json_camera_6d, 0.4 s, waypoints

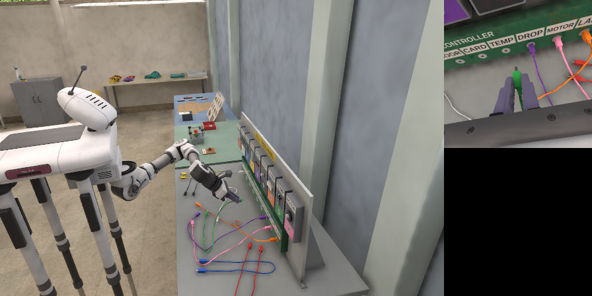R 67 234 1224, 73 56 39, 17 40 -90, 13. Base. Camera 879, -4 -91 -42
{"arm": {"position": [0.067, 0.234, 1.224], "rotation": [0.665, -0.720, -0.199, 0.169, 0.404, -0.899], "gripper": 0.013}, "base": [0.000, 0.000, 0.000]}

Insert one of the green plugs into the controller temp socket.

{"arm": {"position": [0.107, 0.280, 1.284], "rotation": [0.665, -0.719, -0.199, 0.170, 0.405, -0.898], "gripper": 0.000}, "base": [0.000, 0.000, 0.000]}
